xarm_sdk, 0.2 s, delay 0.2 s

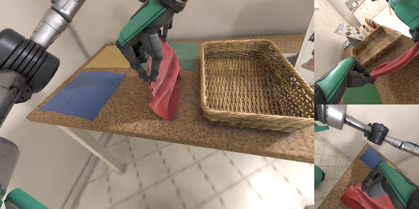R 445 162 937, -1 -1 -100, -14 99 -1, 0, tips 14 33 124, 17 46 124, 7 45 63, -10 43 56, -22 42 51. L 649 193 941, 1 -1 -100, -15 99 -1, 0, tips 15 -40 126, 18 -54 126, 7 -45 63, -10 -43 56, -22 -42 51. Base. Head 22 28. Camera 241 34 1098, 59 33 -73, 35 -93 -14
right.set_servo_cartesian([444.9, 161.6, 936.6, -179.6, -0.5, -171.8])
right.set_gripper_position(0)
right.move_thumb(14.4, 32.7, 124.5)
right.move_index(17.5, 46.5, 124.1)
right.move_middle(6.7, 45.2, 62.6)
right.move_ring(-10.0, 43.2, 55.8)
right.move_little(-21.9, 41.9, 50.6)
left.set_servo_cartesian([649.1, 193.1, 940.6, -179.6, 0.3, -171.5])
left.set_gripper_position(0)
left.move_thumb(15.0, -40.3, 126.0)
left.move_index(18.3, -53.5, 126.4)
left.move_middle(6.6, -44.7, 62.8)
left.move_ring(-9.8, -42.7, 55.9)
left.move_little(-21.9, -41.7, 51.1)
base.move(0.0, 0.0, 0.0)
head.move(22.1, 28.0)

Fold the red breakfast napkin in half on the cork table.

right.set_servo_cartesian([440.2, 189.5, 912.0, -179.7, -0.4, -171.8])
right.move_thumb(15.6, 44.8, 121.1)
right.move_index(19.0, 35.8, 119.5)
right.move_middle(6.7, 44.4, 63.2)
right.move_ring(-10.1, 43.2, 55.6)
right.move_little(-21.5, 41.9, 50.5)
left.set_servo_cartesian([645.3, 221.2, 914.7, -179.6, 0.1, -171.5])
left.move_thumb(15.9, -58.2, 120.0)
left.move_index(19.3, -37.6, 120.7)
left.move_middle(6.6, -44.5, 63.4)
left.move_ring(-9.9, -43.0, 55.8)
left.move_little(-21.6, -41.7, 51.1)
head.move(22.0, 28.0)
